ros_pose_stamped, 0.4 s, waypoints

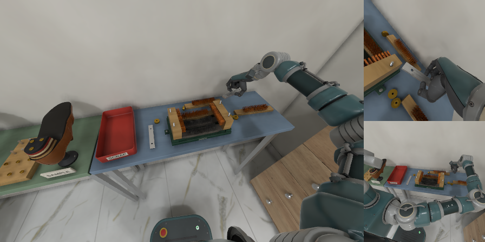R 636 -342 911, -1 0 -100, 89 46 -1, 9, tips 18 30 106, 18 63 108, 6 45 63, -10 42 56, -22 42 51. Base. Camera 131 -13 1299, 66 -7 -75, -11 -99 0
pose: {position: {x: 0.6360, y: -0.3421, z: 0.9114}, orientation: {x: -0.518, y: -0.855, z: 0.003, w: 0.005}}
gripper: {position: 0.0089}
thumb: {thumb_x: 0.0181, thumb_y: 0.0298, thumb_z: 0.1064}
index: {index_x: 0.0177, index_y: 0.0626, index_z: 0.1079}
middle: {middle_x: 0.0062, middle_y: 0.0448, middle_z: 0.0629}
ring: {ring_x: -0.0103, ring_y: 0.0421, ring_z: 0.0563}
little: {little_x: -0.0219, little_y: 0.0417, little_z: 0.0511}
base: {forward: 0.0000, left: 0.0000, turn_left: 0.000}

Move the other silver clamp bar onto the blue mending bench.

pose: {position: {x: 0.6618, y: -0.3642, z: 0.8162}, orientation: {x: -0.657, y: -0.754, z: 0.002, w: 0.000}}
gripper: {position: 0.0000}
thumb: {thumb_x: 0.0178, thumb_y: 0.0330, thumb_z: 0.1041}
index: {index_x: 0.0189, index_y: 0.0552, index_z: 0.1045}
middle: {middle_x: 0.0062, middle_y: 0.0448, middle_z: 0.0628}
ring: {ring_x: -0.0105, ring_y: 0.0423, ring_z: 0.0561}
little: {little_x: -0.0215, little_y: 0.0417, little_z: 0.0510}
base: {forward: -0.0001, left: 0.0002, turn_left: 0.000}
